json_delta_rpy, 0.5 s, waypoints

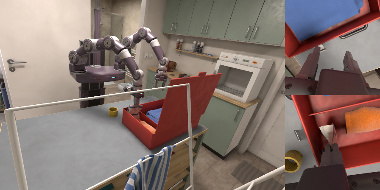R 501 74 993, 6 4 -100, 100 -1 6, 3. L 447 338 1070, 5 -5 -100, -57 -82 1, 52. Base. Camera 1220 -514 1462, -69 61 -38, 61 78 13

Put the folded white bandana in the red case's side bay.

{"right": {"position": {"x": -6.6, "y": 1.4, "z": -31.3}, "rotation": {"roll": 0.2, "pitch": 1.2, "yaw": 0.0}, "grip": 0.00}, "left": {"position": {"x": 0.0, "y": 0.1, "z": 0.0}}, "base": {"forward": 0.0, "left": 0.1, "turn_left": 0.0}}
